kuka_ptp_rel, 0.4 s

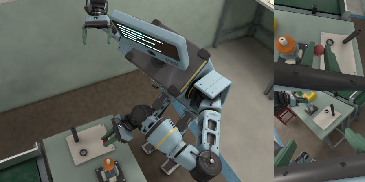R joints 62 88 38 133 -49 82 21, 316 -279 365, 52 60 -60, 68 -72 -13, 110. L joints 122 42 -74 128 -128 79 63, 551 95 173, 71 -30 -64, -38 -93 1, 22. Torso joints 270. Base. Camera 822 595 1109, -44 -50 -74, -76 65 1

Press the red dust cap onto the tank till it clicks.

R: PTP_REL {A1 0.01, A2 0.06, A3 -0.01, A4 -0.11, A5 0.04, A6 0.01, A7 -0.08}
L: PTP_REL {A1 1.81, A2 9.44, A3 2.66, A4 1.31, A5 4.90, A6 0.14, A7 -2.39}
L: GRIP(0.2)
